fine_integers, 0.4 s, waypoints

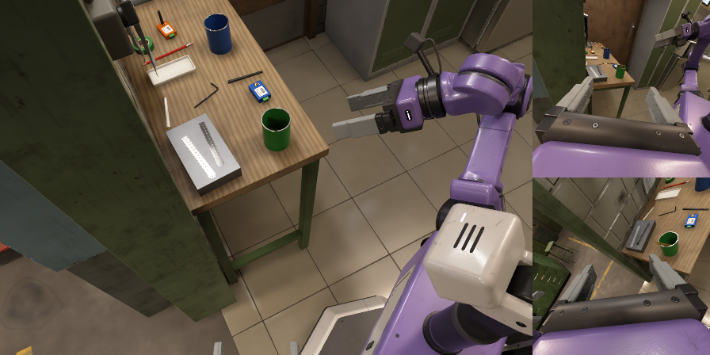R 351 -208 331, 80 34 -50, 15 -91 -38, 94. L 281 195 292, 54 -83 -14, -84 -54 2, 94. Base. Camera 215 219 904, 29 -38 -88, -84 -54 -5
35065,-20756,33104,-24084,620,-12630,9400,28109,19479,29222,17522,-9314,15042,9400,0,0,0

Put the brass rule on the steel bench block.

40904,-22084,29618,-25515,4275,-8779,4503,28095,19476,29227,17521,-9316,15044,9400,15,0,6
